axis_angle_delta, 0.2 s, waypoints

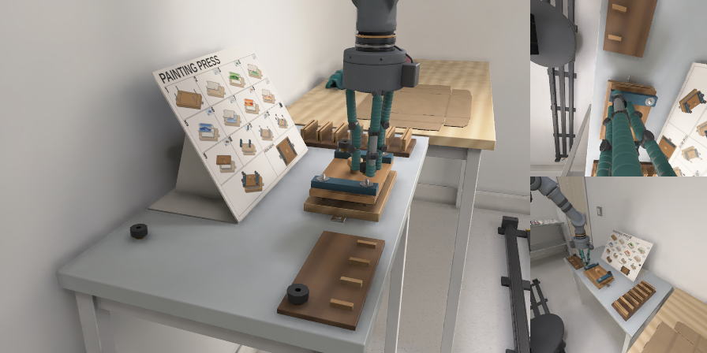R 522 -115 100, 0 1 -100, 61 79 1, 27. Base. Camera 386 721 416, 34 -86 -37, -93 -36 -2

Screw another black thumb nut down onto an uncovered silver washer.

position: 0.1 -0.4 -0.6; rotation: -0.30 0.05 0.95 2.5; gripper: 1.7
base: 0.0 0.0 0.0
